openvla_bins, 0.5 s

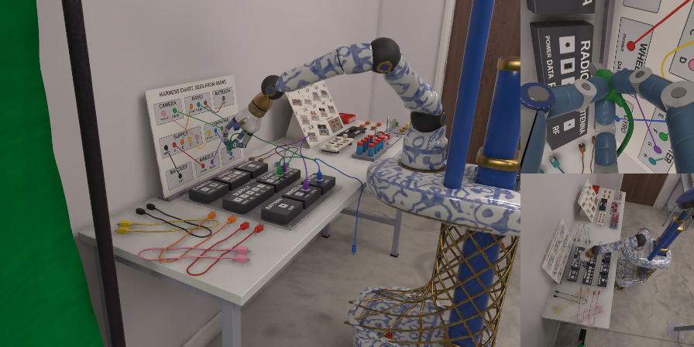R -95 -100 1438, -54 64 55, -41 -77 49, 7, tips 0 -7 143, 12 5 145, -13 5 146. Base. Camera 1375, 0 -94 -34

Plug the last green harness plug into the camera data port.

91 187 114 171 86 87 0 128 130 126 129 126 129 127 126 129 128 128 128
